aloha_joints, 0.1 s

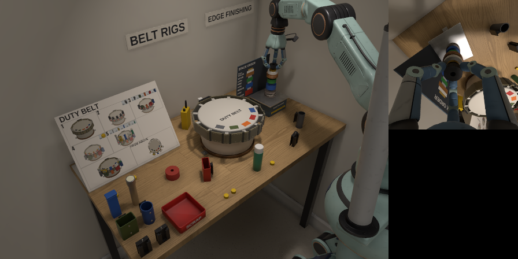R joints 22 49 47 3 77 -147, 608 -242 240, 0 1 -100, -57 82 0, 31, tips 0 -24 146, 20 12 146, -20 12 146. Torso joints 284. Camera -252 790 832, 67 -45 -59, -58 -81 -4
[0.381, 0.853, 0.823, 0.054, 1.348, -2.572, 0.22, 0.000, -0.024, 0.146, 0.020, 0.012, 0.146, -0.020, 0.012, 0.146, 0.284]

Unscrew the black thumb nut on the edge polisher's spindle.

[0.381, 0.851, 0.822, 0.054, 1.350, -2.570, 0.13, 0.000, -0.025, 0.146, 0.021, 0.013, 0.146, -0.021, 0.012, 0.146, 0.285]
